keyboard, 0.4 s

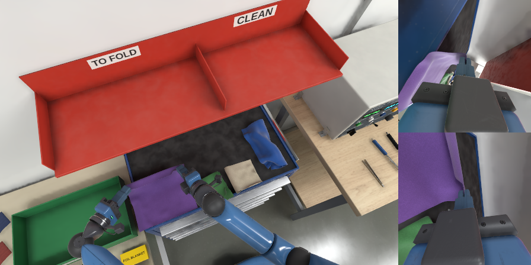R -91 908 285, -54 49 68, -18 -86 47, 2. L -296 902 203, 44 30 84, -3 -94 34, 2. Base. Camera 991, -2 90 44, 100 2 0

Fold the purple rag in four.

R> d7 f11 s17 x2 L> d7 f10 s16 x2
